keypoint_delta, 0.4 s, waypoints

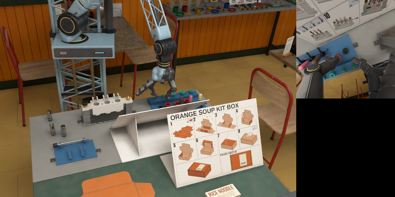R 101 882 1374, 0 100 1, -99 0 13, 34, tips 0 -30 176, 30 125 157, 0 27 178, -30 116 165. Base. Camera 1786, 2 55 83, 100 -3 0

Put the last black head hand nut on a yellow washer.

R499546500506499499498501501t500500500i500500500m500500501r500508494 B500500500
